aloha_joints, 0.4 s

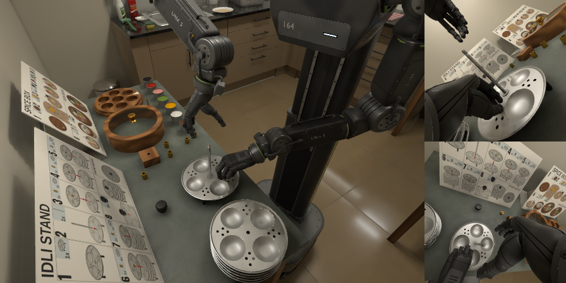R joints 101 28 -124 117 73 -69 137, 417 -82 229, -26 28 -92, 67 -63 -39, 76, tips 13 -4 104, 18 85 105, 3 84 105, -10 86 102, -24 81 89. L joints -13 3 -34 94 -21 -20 18, 390 -46 44, 37 -21 -90, -79 44 -43, 0, tips 13 -34 104, 20 -46 105, 5 -47 106, -8 -34 56, -18 -33 50. Torso joints 919. Base. Camera 746 297 632, -50 -55 -67, -72 69 -2
[-0.234, 0.051, -0.602, 1.641, -0.368, -0.345, 0.309, 0.00, 0.013, -0.034, 0.104, 0.020, -0.046, 0.105, 0.005, -0.047, 0.106, -0.008, -0.034, 0.056, -0.018, -0.033, 0.050, 1.758, 0.482, -2.159, 2.050, 1.273, -1.209, 2.398, 0.95, 0.013, -0.004, 0.104, 0.018, 0.085, 0.105, 0.003, 0.084, 0.105, -0.010, 0.086, 0.102, -0.024, 0.081, 0.089, 0.919, 0.000, 0.000, 0.000]

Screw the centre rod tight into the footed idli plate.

[-0.232, 0.046, -0.597, 1.617, -0.374, -0.330, 0.311, 0.20, 0.012, -0.018, 0.107, 0.020, -0.047, 0.105, 0.005, -0.046, 0.105, -0.009, -0.034, 0.056, -0.017, -0.032, 0.050, 1.591, 0.897, -2.160, 2.180, 0.747, -0.736, 2.322, 0.49, 0.013, 0.015, 0.105, 0.018, 0.066, 0.105, 0.003, 0.065, 0.105, -0.010, 0.067, 0.102, -0.023, 0.064, 0.092, 0.921, 0.000, 0.000, 0.000]
